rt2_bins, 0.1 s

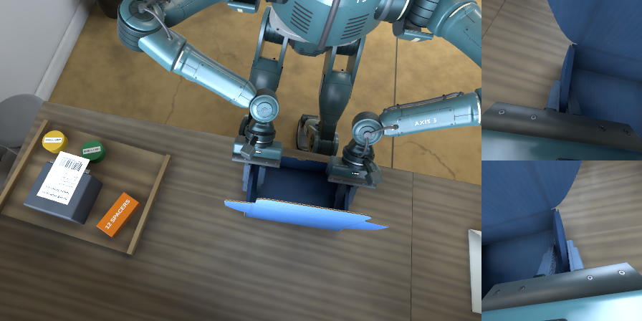R 522 -104 46, 66 3 -75, 4 -100 -1, 22. L 519 123 27, 65 3 -76, 4 -100 0, 9. Base. Camera 758 -103 828, -35 -5 -93, -19 98 2

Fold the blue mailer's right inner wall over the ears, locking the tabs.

0 128 128 128 128 128 128 181 128 128 128 128 128 128 255 128 128 128
